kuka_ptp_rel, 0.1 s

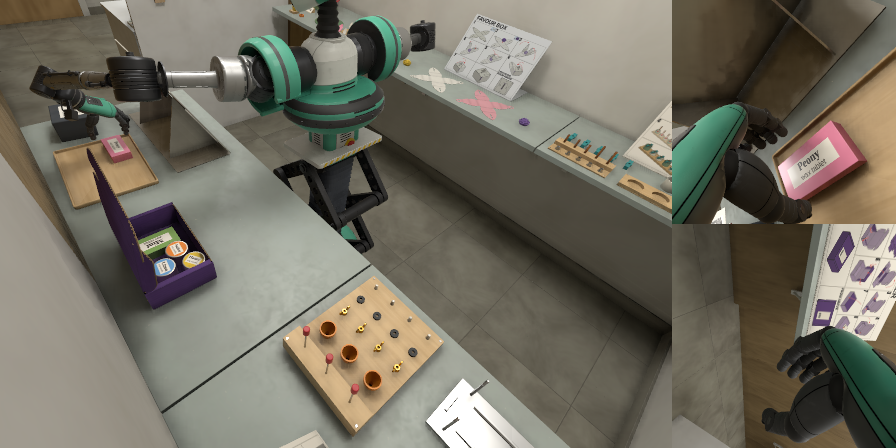R joints 16 89 -30 134 94 -21 -96, 437 -188 908, 80 12 -59, -25 95 -16, 44, tips 15 17 124, 21 76 125, 4 76 126, -13 77 121, -28 79 109. L joints -37 103 21 65 146 -78 -129, 432 554 899, 25 6 -97, 4 100 7, 75, tips 15 -2 124, 21 -92 126, 4 -91 125, -13 -92 122, -27 -90 109. Torso joints 238. Base. Camera -715 704 1574, 45 -51 -73, -66 -74 11

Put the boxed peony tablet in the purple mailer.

R: PTP_REL {A1 0.01, A2 0.00, A3 0.00, A4 0.05, A5 -0.13, A6 -0.01, A7 0.13}
R: GRIP(44.4)
L: PTP_REL {A1 -2.54, A2 0.43, A3 0.54, A4 -0.81, A5 1.87, A6 0.61, A7 -1.59}
L: GRIP(74.8)
